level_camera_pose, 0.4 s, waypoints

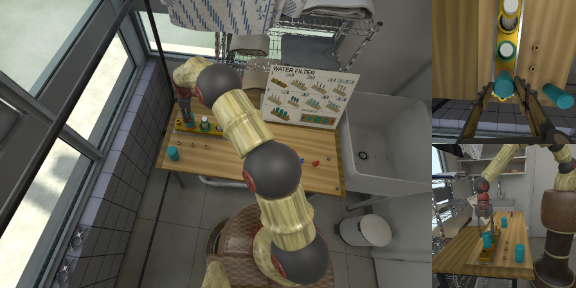R -143 921 623, 0 100 0, -3 0 -100, 52. Base. Camera 1069, 0 90 44, 100 0 0
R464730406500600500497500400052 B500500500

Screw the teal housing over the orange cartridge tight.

R464730406500600500423500436046
